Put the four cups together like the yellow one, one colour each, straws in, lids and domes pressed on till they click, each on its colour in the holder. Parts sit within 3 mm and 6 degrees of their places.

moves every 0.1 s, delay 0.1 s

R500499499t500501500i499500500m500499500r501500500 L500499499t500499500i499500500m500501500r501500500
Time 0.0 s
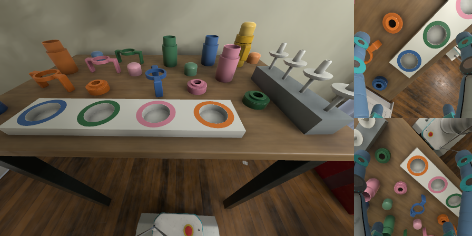C545 R531474292500600500400500502126t500427623i572500623m500572623r428500623e603431282 L440491309500600499600500496126t500573623i573500623m500427623r427500623e376448278

R501503505t500509500i491500500m500491500r509500500 L499503504500496500500t500491500i491500500m500509500r509500500
R502510514t500512500i488500500m500488500r512500500 L497509512500490500500t500488500i488500500m500512500r512500500
R504518525500501500500t500511500i489500500m500489500r511500500 L496516524500487500500t500489500i489500500m500511500r511500500
R505526535t500508499i490500499m500490499r510500499 L494523533500486500500t500492500i489500500m500511500r511500500
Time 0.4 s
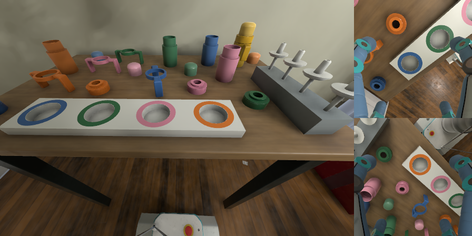C545 R532479298500600500400500503110t500439623i561500624m500561624r439500624e603435283 L439495315500600499600500509110t500562623i562500623m500438623r438500623e377451279

R506530541500501500500t500506500i490500500m500490500r510500500 L492528538501486500500t500494500i489500500m500511500r511500500
R507531542t500505500i496500500m500496500r504500500 L492529540501486500500t500495500
R507532542t500506500i495500500m500495500r505500500 L492529540500486500500t500495500i496500500m500504500r504500500
R507532542501501500500t500502500i499500500m500499500r501500500e493517508 L492529540500486500500t500497500
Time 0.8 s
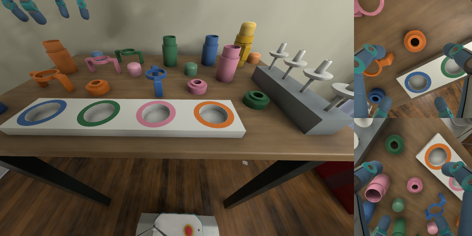C545 R535494317500600499400500503095t500446623i554500623m500554623r446500623e602445288 L436509332500600499595500530093t500555624i552500623m500448623r448500623e382458285

R506531542t500504501i485500500m500485500r515500500 L492529540501486500500t500496500i487500499m500513499r513500499
R506530542501501501500t500500499i498500500m500498500r502500500 L492529540501486500500t500500499i498500500m500502500r502500500
R507531542t500501500i498500500m500498500r502500500 L492529540501486500500t500498500i496500500m500504500r504500500
R506531541500501500500t500502500i504500500m500504500r496500500 L492527538501486500500t500498500i505500500m500495500r495500500
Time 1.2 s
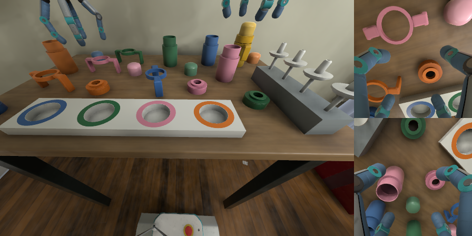C545 R538508336499600500400499505087t500448623i548500624m500548624r452500624e596454292 L432522351500600499587500550085t500552623i547500623m500453623r453500623e391466291

R505526534t500502500 L493522532501486500500t500498500
R504518525501501500500 L494517523501486500500
R503509514 L497509513501489500500
R501502504
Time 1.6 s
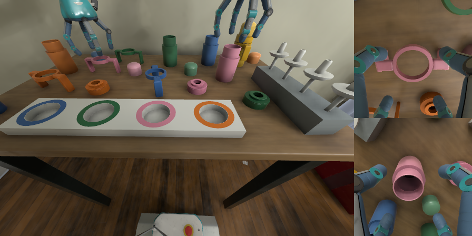C545 R540518347500600499400500506087t500450623i550500624m500550624r450500624e589460294 L430531362500600499575500566086t500550623i550500623m500450623r450500623e400470295

L500498500
hold
hold
hold
hold
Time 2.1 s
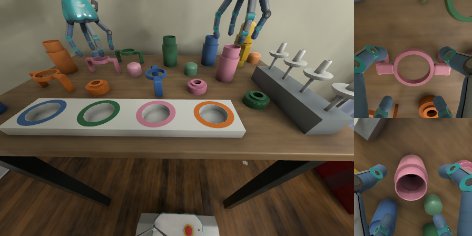C545 R540518348500600500400500506087t500450623i550500624m500550624r450500624e589460294 L430531362500600500575500566087t500550623i550500623m500450623r450500623e401470296

R499497499 L500497499
L500496499
hold
R500498498
hold
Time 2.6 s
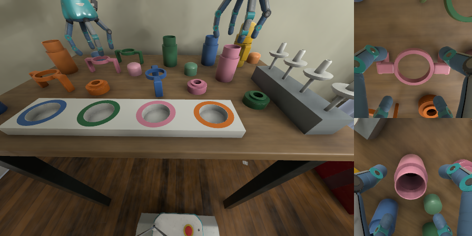C545 R540517348500600500400500506087t500450623i550500624m500550624r450500624e589460294 L430530362500600500575500566087t500550623i550500623m500450623r450500623e401470296

R501499499t500504500i497500499m500497499r503500499
R501505500t500505500i496500499m500496499r504500499
R502511500t500505500i496500500m500496500r504500500
R502517500500500499500t500504500i495500500m500495500r505500500
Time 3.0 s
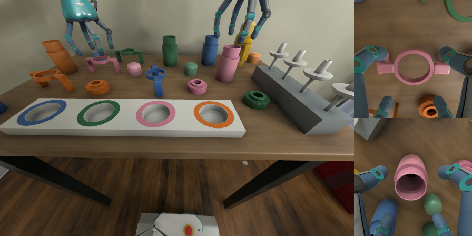C545 R540519348500600500400500506080t500453623i547500623m500547623r453500623e590461294 L430530362500600500575500566087t500550623i550500623m500450623r450500623e401470296

R501521500t500505500i495500500m500495500r505500500
R500523499t500505500i495500500m500495500r505500500e497509501
R500521499t500505500i495500500m500495500r505500500
R500515499t500505500i495500500m500495500r505500500
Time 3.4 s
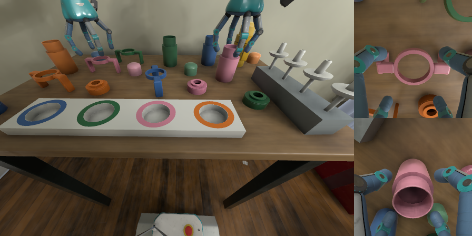C545 R540529348501600500400501506070t500459623i542500623m500542623r458500623e589466295 L430530362500600500575500566087t500550623i550500623m500450623r450500623e401470295

R500510499t500505500i495500500m500495500r505500500
Rt500505500i495500500m500495500r505500500
R500500499t500505500i495500500m500495500r505500500
Rt500505500i495500500m500495500r505500500
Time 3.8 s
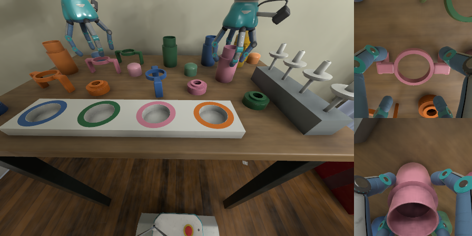C545 R540533348501600500400501506059t500465623i537500623m500537623r463500623e588467295 L430531362500600500575500566087t500550623i550500623m500450623r450500623e401470296

Rt500500499i495500500m500500499r501500500
R500497499t500503499i496500499m500495499r505500499
R500491499t500509498i488500497m500487497r513500497
R497485497t500515496i481500494m500479494r521500494
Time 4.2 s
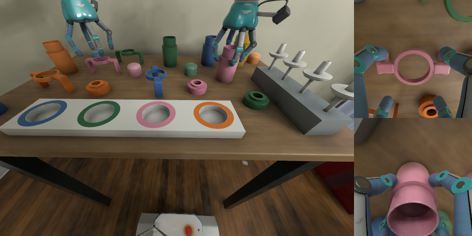C545 R540532348501600500400501506056t500466623i534500623m500536623r465500623e589467295 L430531362500600500575500566087t500550623i550500623m500450623r450500623e401470295

R489481488t500515495i480500493m500479493r522500493
R480481479r521500493
R471483472
R466485467t500514496
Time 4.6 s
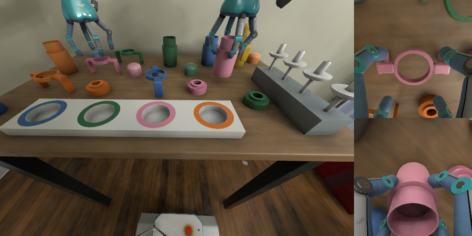C545 R532525340501600500400501506054t500467623i533500623m500535623r466500623e588463295 L430530362500600500575500566087t500550623i550500623m500450623r450500623e401470296

R463487465 L500499499
R463489464e486492503
R463491464e480491504
R462493464
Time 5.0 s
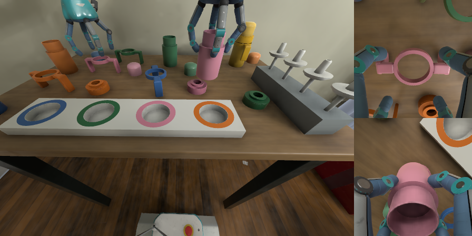C545 R516520324501600500400501506054t500467623i533500623m500535623r466500623e582459296 L430530362500600500575500566087t500550623i550500623m500450623r450500623e401470296

R462494464
R463496463
R463497464500499500500
R463499465
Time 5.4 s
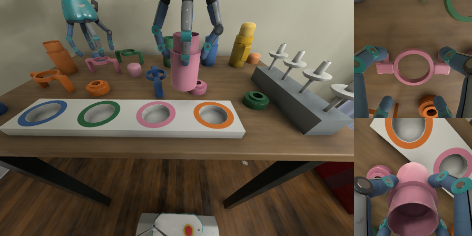C545 R499519309500600500400500506054t500467623i533500623m500535623r466500623e571459297 L430531362500600500575500566087t500550623i550500623m500450623r450500623e401470296

R467503468
R474507475 L500498499
R485512485
R494513493
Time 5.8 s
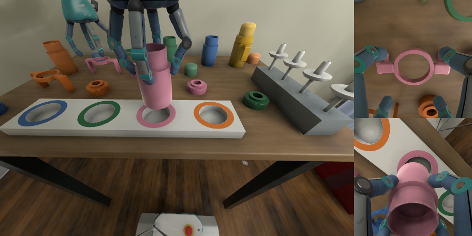C545 R488522298500600500400500505054t500467623i533500623m500535623r466500623e560461297 L430531362500600500575500566087t500550623i550500623m500450623r450500623e401470296

R498508497
R500502499
hold
hold
hold
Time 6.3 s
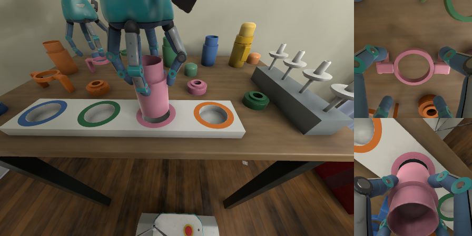C545 R487525297500600500400500505054t500467623i533500623m500535623r466500623e560462297 L430531362500600500575500566087t500550623i550500623m500450623r450500623e401470296

hold
R500501499
R500504498
R500507498
R500508499
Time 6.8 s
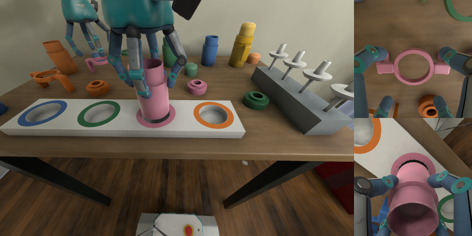C545 R487527297500600500400500505054t500467623i533500623m500535623r466500623e559464297 L430531362500600500575500566087t500550623i550500623m500450623r450500623e401470296

R500509499e499502500
R500509499
R500506499
R500504499
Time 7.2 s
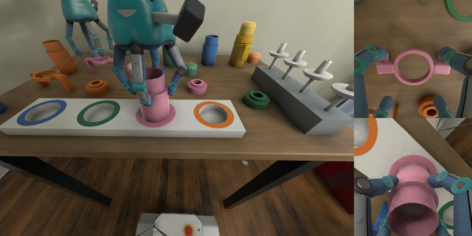C545 R487531297500600500400500505054t500467623i533500623m500535623r466500623e559465297 L430530362500600500575500566087t500550623i550500623m500450623r450500623e401470296

hold
hold
Rt500511497i485500496m499485496r516500495 L500502499t500495500i496500500m500504500r504500500
R500498499t500504499i495500499m500495499r506500499 L501505499i495500500m500505500r505500500
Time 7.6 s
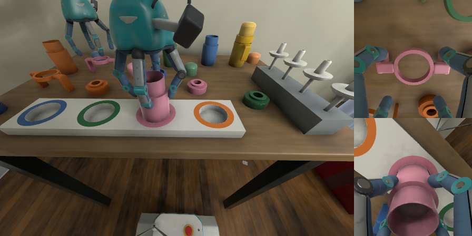C545 R487532297500600500400500505054t500467623i533500623m500535623r466500623e559465297 L430531362500600500575500566086t500549623i550500623m500450623r450500623e401470296

Rt500499500i501500500m500501500r499500500 L501508499t500495500
Rt500498500i502500500m500502500r498500500 L500510499t500496500i495500500m500505500r505500500
R500497499t500497500i503500500m500503500r497500500 L500511499t500495500i495500500m500505500r505500500
R500495499t500496500i504500500m500504500r496500500 L500509499i495500500m500505500r505500500
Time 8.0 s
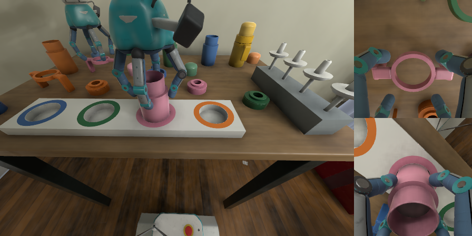C545 R487531297500600500400500505059t500465623i536500623m500537623r463500623e559465297 L430535362500600500575500566074t500543623i544500623m500456623r456500623e401473296

R500485499t500490500i510500500m500510500r491500500 L500506500t500495500i495500500m500505500r505500500
R500475499m500507500 L500504500t500495500i495500500m500505500r505500500
R500469499 Lt500495500i495500500m500505500r505500500
R500469499m500502500 Lt500495500i495500500m500505500r505500500
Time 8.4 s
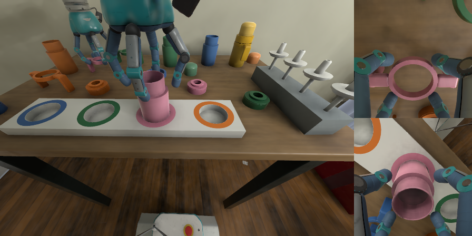C545 R487522297500600500400500505076t500455623i544500623m500545623r455500623e560460297 L430538362500600500575500566062t500537623i538500623m500462623r462500623e402474296

R500480499 Lt500495500i495500500m500505500r505500500
Lt500499500i495500500m500501500r505500500
Lt500497499i495500499m500505499r505500499
Lt500491498i488500497m500513497r512500497
Lt500486496i480500494m500521494r520500494
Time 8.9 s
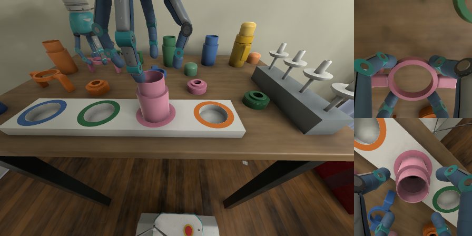C545 R487517297500600500400500505077t500455623i545500623m500545623r455500623e560457297 L430538362500600500575500566059t500536623i536500623m500463623r464500623e402474296

Lt500485495i479500493m500522493r521500493
hold
Lt500486496
R500499499
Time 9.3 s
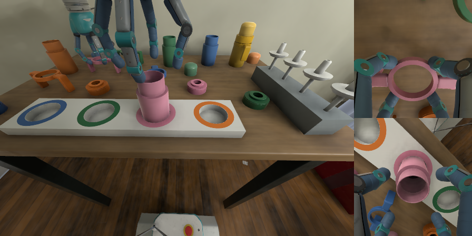C545 R487518297500600500400500505077t500455623i546500623m500545623r455500623e560457297 L430538362500600500575500566056t500534623i535500623m500465623r465500623e402474296

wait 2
R509496500500502500500t500502500i498500500m500498500r502500500 L500491498
R519493502500505500500t500507499i490500499m500490499r509500499 L502482496500499500500
R532492504500508500500t500502500i497500500m500497500r503500500 L510473489500497500500
R543493504500509500500t500507499i489500499m500489499r511500499 L518470480500495500500
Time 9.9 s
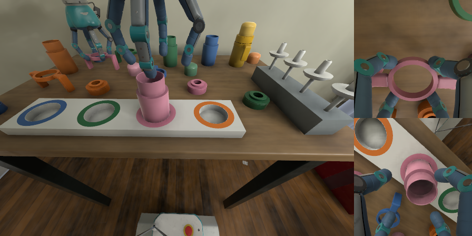C545 R495516298500600500401500512068t500459623i540500623m500540622r459500623e568456297 L432532360500600500573500568056t500534623i535500623m500465623r465500623e400471295

R548495505500509500500t500499501i502500501m500502501r499500501 L525471471500492500500
R550497506500509499500r498500500 L531475465500489500500
R550497506500509499500e547494489 L533479462500488500500
R550498505500510500500t500499500i502500500e546494486 L534483461499488500500
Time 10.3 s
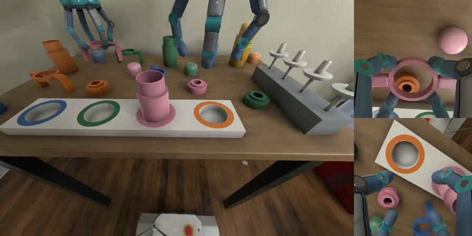C545 R517514301500600500403500526069t500459623i541500624m500541623r459500623e589455294 L445521346500600500563500578056t500534623i535500623m500465623r465500623e394465293

R550498505500510500500r499500500e545497483 L535485460499488500500
R550499506500509500500e543498480 L536487460500489500500
R550499506500509499500 L535489459500489500500
R549498506500509499500 L535490459499488499500
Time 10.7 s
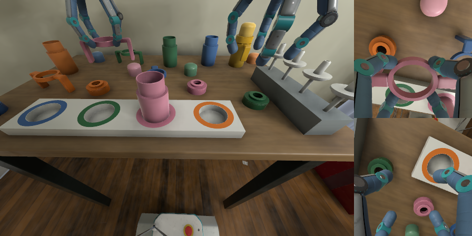C545 R539514304501600500408501540070t500458623i541500623m500542623r458500623e609453285 L460515328500600500548500588056t500534623i535500623m500465623r465500623e396463294

R550498506500509500500 L536491459499488499500e517492507
R550499506500510500500 L536493459500488500500e520493508
R549500506500510500500 L536495459500488500500
R545500505500509500500 L535498460499488500500
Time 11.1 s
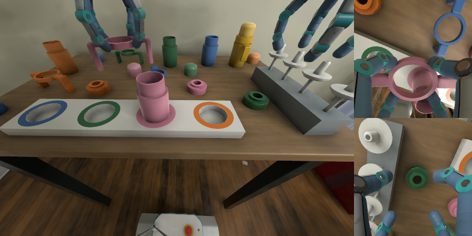C545 R561515308500600500415500553070t500458623i541500623m500542623r458500623e625453273 L476513310500600500532500595056t500534623i535500623m500465623r465500623e405461297

R535499504500509499500 L531501464499488500500
R524499503500509499500 L526505470500489500500
R512499501 L516511481500492500500
R503498500501502500500 L507514492500495500500
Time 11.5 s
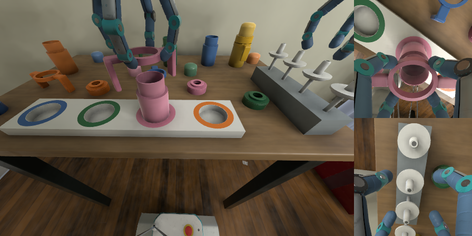C545 R573515309501600499422501562070t500458623i541500623m500542623r458500623e630452266 L487516298500600500517500599056t500534623i535500623m500465623r465500623e415463300

L502509497500497499500
R499498499500500500500
R500499499
hold
L499499500499500500500
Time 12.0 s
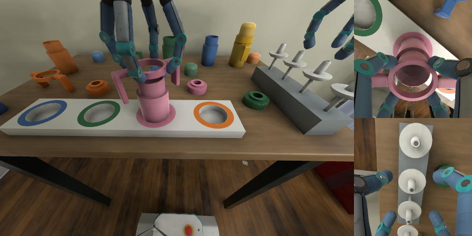C545 R573515309501600500422501563070t500458623i541500623m500542623r458500623e630452266 L488519297500600500514500599056t500534623i535500623m500465623r465500623e415464300

L499501501495501497500
L499504502492502494500
L499505501494502495500
L499503500497501497500
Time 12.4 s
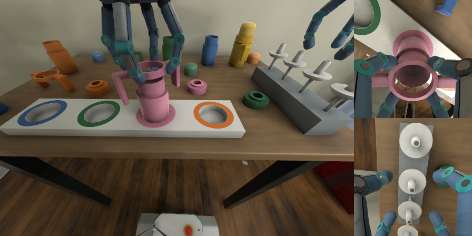C545 R573515309501600500422501563070t500458623i541500623m500542623r458500623e630452266 L487520298506600492516507598056t500534623i535500623m500465623r465500623e412468299

L501501498499500499500
L502500497
L501500497501500501500
L501500497503500502500
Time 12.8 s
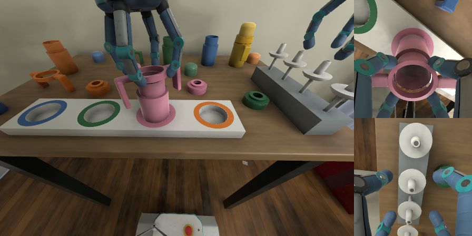C545 R573515309501600500422501563070t500458623i541500623m500542623r458500623e630452266 L488521297507599490517508598056t500534623i535500623m500465623r465500623e412469299

L501500498506500504500
L501500499508500505500
L501500499505500504500
L500499499502500502500
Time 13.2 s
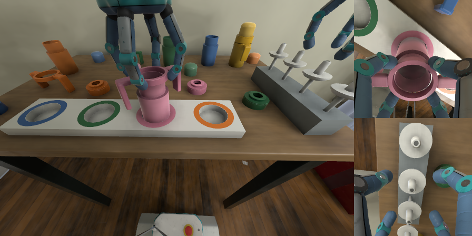C545 R573515309501600500422501563070t500458623i541500623m500542623r458500623e630452266 L488522297501600499516501599056t500534623i535500623m500465623r465500623e415466300

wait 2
L500499499
hold
L500500499
hold
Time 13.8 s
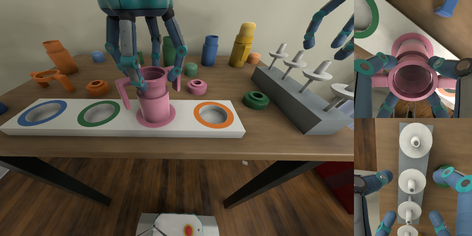C545 R573515309501600500422501563070t500458623i541500623m500542623r458500623e630452266 L488522297500600500516500599056t500534623i535500623m500465623r465500623e416466300

hold
hold
L499504499
L499509499
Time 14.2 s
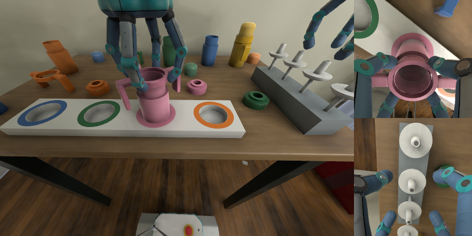C545 R573515309501600500422501563070t500458623i541500623m500542623r458500623e630452266 L488523297500600500516500599056t500534623i535500623m500465623r465500623e415467300

L499510500
L500509500
L500507499
L500503499
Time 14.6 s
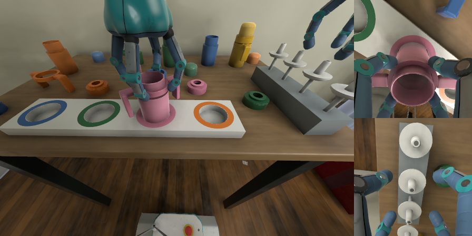C545 R573515309501600500422501563070t500458623i541500623m500542623r458500623e630452266 L488528297500600500516500599056t500534623i535500623m500465623r465500623e415470300

L500500499
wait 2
R500502500t500508500i491500500m500491500r508500500 Lt500493499i490500498m500511498r510500498
R501506500t500512500i488500500m500488500r512500500 L499499499t500499500i499500500m500501500r501500500
R501509499t500512500i488500500m500488500r512500500 Lt500501500i501500500m500499500r499500500
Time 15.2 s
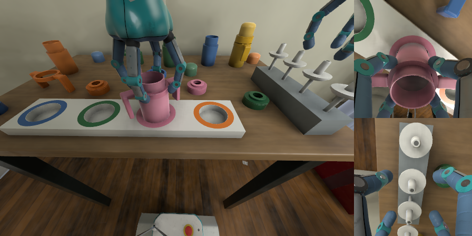C545 R573516309501600500422501563064t500462623i538500623m500538624r461500623e630453266 L488528297500600500516500599057t500535623i535500623m500464623r465500623e415470300

R500511499t500512500i487500500m500487500r512500500 L500499500t500503500i502500500m500497500r498500500
R500512499t500512500i487500500m500487500r512500500 L500498500t500504500i503500500m500497500r497500500
R500511500t500512500i487500500m500487500r512500500 L500496499t500508500i508500500m500492500r492500500
R500508500t500513500i487500500m500486500r512500500 L500492499t500513500i513500500m500488500r487500500
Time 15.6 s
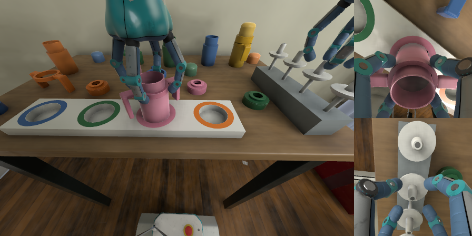C545 R573521309501600500422501563034t500477623i524500624m500524624r475500623e630456266 L488528297500600500516500599063t500538623i538500623m500461623r462500623e415470300

R500505499t500511500i488500500m500488500r513500500 L500488499r489500500
Rt500506500i493500499m500493499r506500500 L500486499
Rt500504500i495500499m500495499r506500500 L500486499
Rt500504498i494500497m500493497r505500497 L500490499
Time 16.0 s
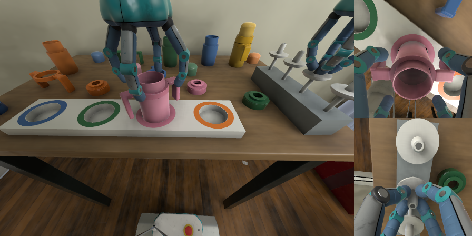C545 R573524309501600500422501563011t500488624i512500624m500513624r486500624e630457267 L488523297500600500516500599086t500550623i549500623m500451623r451500623e415467300

Rt500508495i488500494m500487493r511500494
Rt500511493i484500491m500483490r515500491
Rt500510494i487500492m500485491r513500492
R500498499t500512493i484500490m500482489r516500490 L499498500
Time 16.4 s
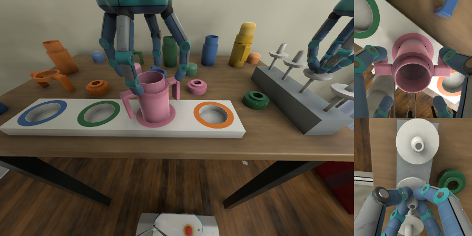C545 R573524309501600500422501563008t500490623i510500623m500511623r488500623e630457267 L488522297500600500516500599087t500550623i550500623m500450623r450500623e415466300

R500492499i483500490m500481489r517500490 L494492503
R500483499t500513493 L486486509
R499473499i483500489m500481488 L474485517
R497466498 L463487525
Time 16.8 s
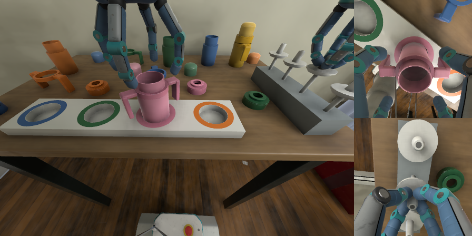C545 R573517309501600500422501563007t500490623i509500622m500511623r488500622e630454266 L481517302500600500516500599087t500550623i550500623m500450623r450500623e409463299

R489467497e494484503 L457490529
R479472496e489487510 L456492529
R466476495e483491518 L456494530
R457478494e474490525 L456495530500499500500
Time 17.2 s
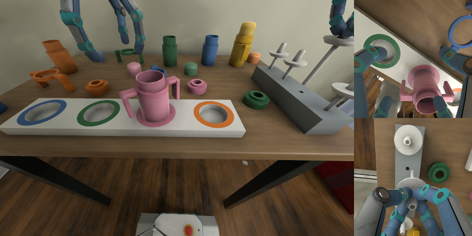C545 R567506308501600500422501563007t500490623i509500622m500511623r488500622e626448270 L465514313500600500516500599087t500550623i550500623m500450623r450500623e393461292

R452481493500499500500 L456497530
R451484492 L456497530
R451486492 L456499530
R451487492t500512493i484500490m500481489 L456499530
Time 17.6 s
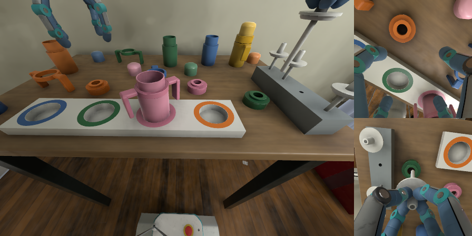C545 R546498305501600500422501562007t500490623i509500622m500511623r488500622e611444282 L445513327500600499516501599087t500550623i550500623m500450623r450500623e384461286

R450489493 L456499530
R450491493 L456499529
R450492492500499500500e454491516 L457500529
R449494492 L456501530501499501500
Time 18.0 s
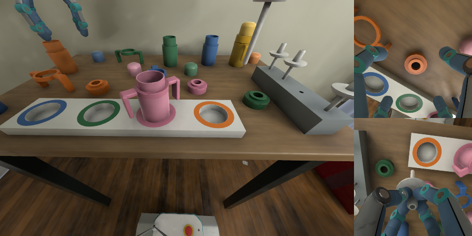C545 R523494302501600500422501562007t500490623i509500622m500511623r488500622e592441290 L426514340501600499515501599087t500550623i550500623m500450623r450500623e380461284

R449496492 L456502530
R450499492 L457503530
R451503492 L458504529
R454508493 L461504527
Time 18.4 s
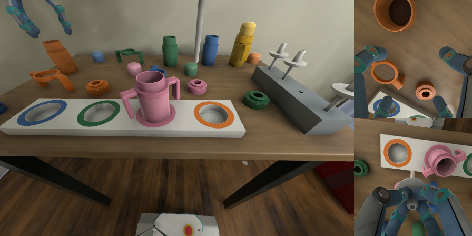C545 R501494299501600500421501562007t500490623i509500622m500511623r488500622e570441294 L406516354500600499515501599087t500550623i550500623m500450623r450500623e384462286

R465514495r516500491 L469505521
R478522496 L479505514
R491532498e490516503 L490503506
R498538499e497517503 L497500501500499500500
